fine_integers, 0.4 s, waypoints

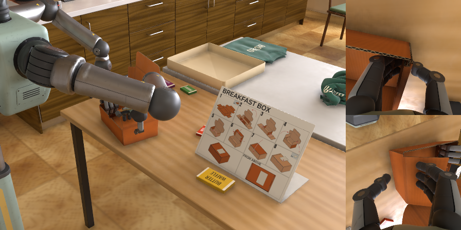R 461 -112 109, 13 51 -85, 19 83 53, 53, tips 0 -36 145, 23 34 147, 0 34 147, -23 35 146. L 517 145 36, -1 -6 -100, 11 99 -6, 3, tips 0 13 141, 23 -5 147, 0 -8 146, -23 -11 144. Base. Camera -434 -1274 1011, 60 62 -51, 72 -70 0
46136,-11209,10885,3426,29350,8383,5268,0,-3630,14481,2303,3380,14650,0,3408,14654,-2303,3479,14646,51742,14520,3566,-1797,-31274,968,334,0,1329,14140,2303,-470,14704,0,-775,14569,-2303,-1134,14409,0,0,0

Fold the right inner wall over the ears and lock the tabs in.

46953,-8284,9162,3461,29654,7599,3853,0,-2909,14487,2303,2581,14661,0,2599,14638,-2303,2713,14648,51691,14517,2482,-1852,-31235,992,0,0,-161,13564,2303,1014,13932,0,347,14139,-2303,-670,14284,12,3,-1
